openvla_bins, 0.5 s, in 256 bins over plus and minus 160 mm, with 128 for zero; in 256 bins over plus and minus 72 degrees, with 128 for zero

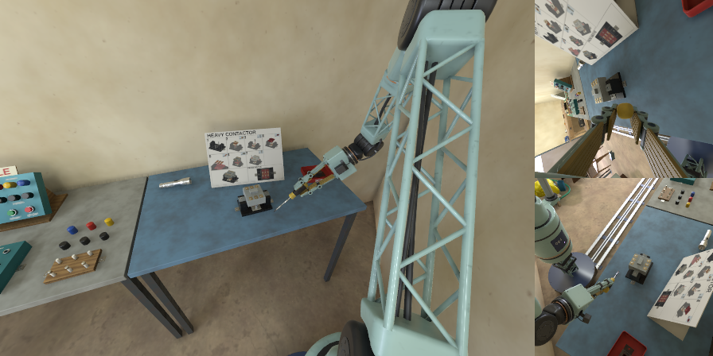R 159 50 913, -76 58 29, 64 70 31, 32. Base. Head -20 38. Camera 725, 0 -79 -61

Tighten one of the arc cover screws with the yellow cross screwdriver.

100 100 116 174 93 91 0 128 128 128 128 128
